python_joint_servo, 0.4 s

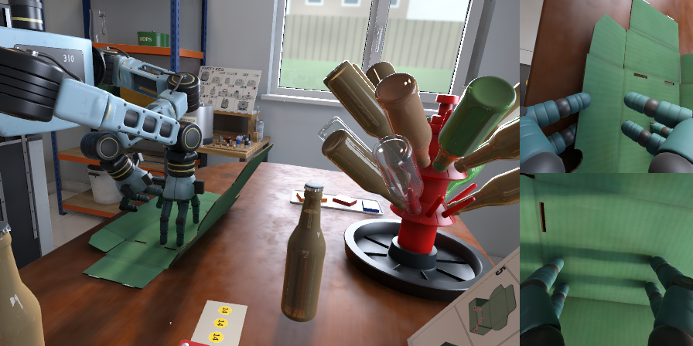R joints 87 16 -108 86 -92 71 152, 462 -25 766, 1 0 -100, -15 99 0, 103, tips 19 -59 132, 19 60 131, -19 60 132, -19 -59 132. L joints 82 3 -114 107 -114 105 120, 343 61 766, 31 51 -80, 91 8 41, 32, tips 19 25 109, 19 -23 108, -19 -26 111, -19 25 109. Torso joints 621. Base. Camera 811 -697 1136, -23 93 -29, 96 26 7
right.servo_j([1.521, 0.277, -1.893, 1.498, -1.604, 1.233, 2.660])
right.gripper.move(0.103)
right.move_thumb(0.019, -0.059, 0.132)
right.move_index(0.019, 0.060, 0.131)
right.move_middle(-0.019, 0.060, 0.132)
right.move_ring(-0.019, -0.059, 0.132)
left.servo_j([1.424, 0.049, -1.996, 1.863, -1.986, 1.836, 2.101])
left.gripper.move(0.032)
left.move_thumb(0.019, 0.025, 0.109)
left.move_index(0.019, -0.023, 0.108)
left.move_middle(-0.019, -0.026, 0.111)
left.move_ring(-0.019, 0.025, 0.109)
torso.move(0.621)
base.move(0.000, 0.000, 0.000)

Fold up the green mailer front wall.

right.servo_j([1.499, 0.264, -1.908, 1.474, -1.613, 1.221, 2.644])
right.gripper.move(0.104)
right.move_thumb(0.019, -0.060, 0.132)
right.move_index(0.019, 0.060, 0.132)
right.move_middle(-0.019, 0.060, 0.131)
left.servo_j([1.429, 0.141, -1.963, 1.913, -1.975, 1.790, 2.229])
left.gripper.move(0.034)
left.move_thumb(0.019, 0.024, 0.109)
left.move_index(0.019, -0.027, 0.111)
left.move_middle(-0.019, -0.024, 0.108)
